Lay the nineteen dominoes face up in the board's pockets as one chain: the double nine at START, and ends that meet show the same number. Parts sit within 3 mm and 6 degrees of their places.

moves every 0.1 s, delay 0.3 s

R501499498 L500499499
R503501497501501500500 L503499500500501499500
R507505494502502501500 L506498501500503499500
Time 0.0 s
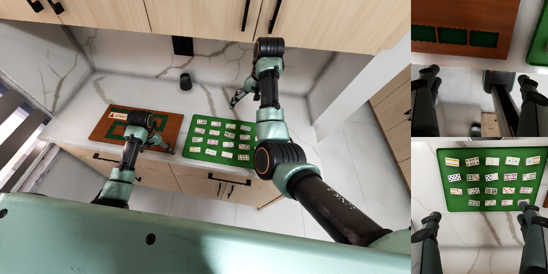C558 R544628361500600500401500514126t500425646i512574647m488574647e544596286 L442675335500600500599500486126t500575645i512426647m488426647e430627256 E508558

R513511488504503501500 L511497504500507497500
R520517481505505501500 L517495506500510495500
R525521473506506501500 L522493509501513494500
R528524465506506501500 L526492510501515493500
R527524460505505500500 L529491511502517493500
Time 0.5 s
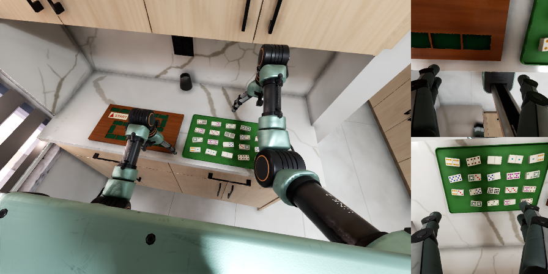C558 R548632358499600504402498518126t500425646i512574647m488574647e545601282 L445675336504600499598496479126t500575645i512426647m488426647e432627257 E508558

R525523458504505499500 L529490511502517493500
R522522456503504498500 L528490510502517492500
R518520455502503497500 L527489509503517492500
R516518453501502497500 L527488509503517493500
R514516452501501497500 L527487509503516493500
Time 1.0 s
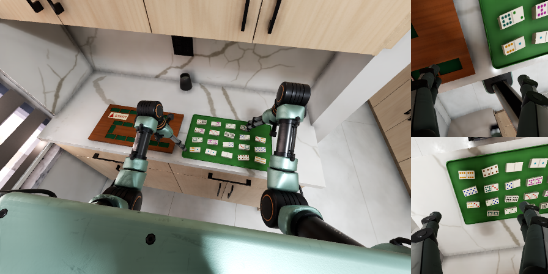C558 R562645339500599514404496528126t500425646i512574647m488574647e550619261 L460671343516599499586485451126t500575645i512426647m488426647e439625265 E508558

R512515451500500497500 L528487509504516492500
R511514449498500498500 L528486508505517492500
R509512450497500498500 L527485507505516493500
R506512449497499497500 L527484508505516493500
R504510448496498498500 L527484507505516493500
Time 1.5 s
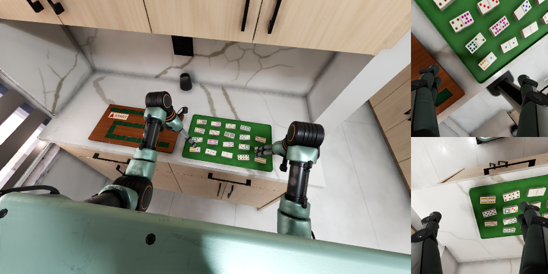C558 R570654313505599516404500530126t500425646i512574647m488574647e554628234 L475664348530595497563478425126t500575645i512426647m488426647e446622271 E508558

R503508449495497498500 L526484506505516493500
R501508449495497498500 L526483505506516493500
R500508449494497499500 L525483504506516493500
R499506452493497499500 L525482504506516493500
R498504457494497500500 L525481504507516493500
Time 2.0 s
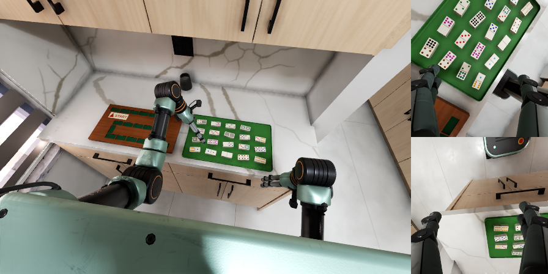C558 R573660285509599510404506526126t500425646i512574647m488574647e559628207 L491656353541591495533480408126t500575645i512426647m488426647e453619278 E508558

R498503468495497500500 L525481503507515493500
R499502478496498500500 L525481503507515493500
R499500488 L523482502507514493500
R499499495499500500500 L519484501506512494500
R499500498 L514488500505510495500
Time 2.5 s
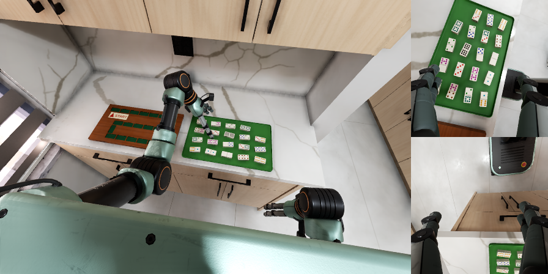C558 R572663263510600500402510520126t500425646i512574647m488574647e561620186 L505646355551586492502490401126t500575645i512426647m488426647e460614283 E508558

L506492500503507497500
L501496500502503498500
L499498500501501499500
L499499499
hold
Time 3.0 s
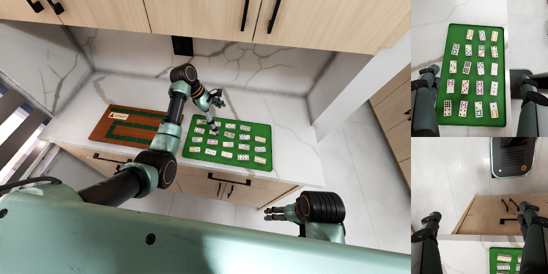C558 R572663261510600499402510519126t500425646i512574647m488574647e562619183 L513640356556582490482499402126t500575645i512426647m488426647e464610286 E508558

hold
hold
R499499499
R499498498 L499498498
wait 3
E503499
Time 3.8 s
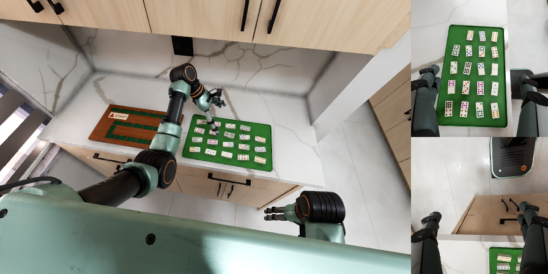C558 R572663261510600499402510519126t500425646i512574647m488574647e562619183 L513640356557582490482500402126t500575645i512426647m488426647e463610286 E508558

L499499499 E521495
E552487
E583479
E601474
E599475
E576480
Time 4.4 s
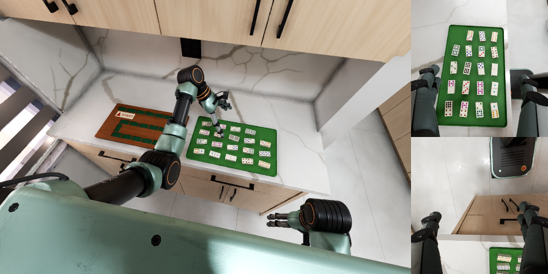C557 R575663254510600498404510527126t500425646i512574647m488574647e558619178 L523640354556582485474500403126t500575645i512426647m488426647e468611289 E513557

hold
hold
hold
hold
hold
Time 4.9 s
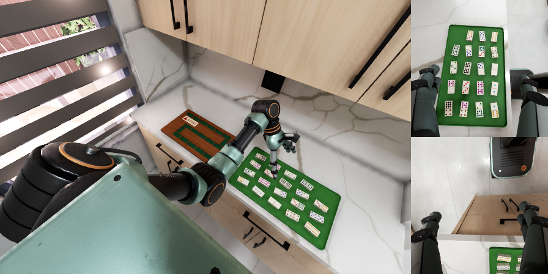C550 R579666216508600494426510566126t500425646i512574647m488574647e531622155 L577643329543582462434500424126t500575645i512426647m488426647e499614294 E539550

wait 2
L498502501501499501500t500492500i500508500m500508500
L496506504502497503500t500488500i500512500m500512500
L494512507502495506500t500489500i500511500m500511500
L492517511503494509500t500491500i500511500m500511500
L489521514505493510500t500493500i500511500m500511500
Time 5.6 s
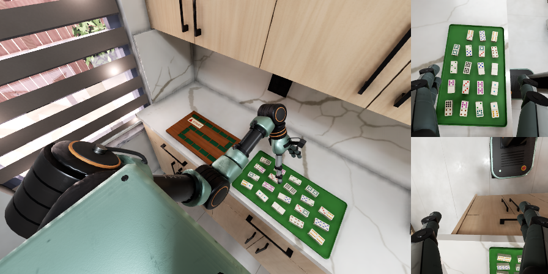C550 R579667215508600494427510568126t500425646i512574647m488574647e529622154 L579643327542582462433500426126t500574646i512428647m488428647e500614294 E540550

L486524516506491511500t500494500i500511500m500511500
L485525517506490512500t500494500i500511500m500511500
L484525517507491512500t500494500i500511500m500511500
L483525517508492513500t500493500i500511500m500511500
L482524517508492512500t500492500i500511500m500511500
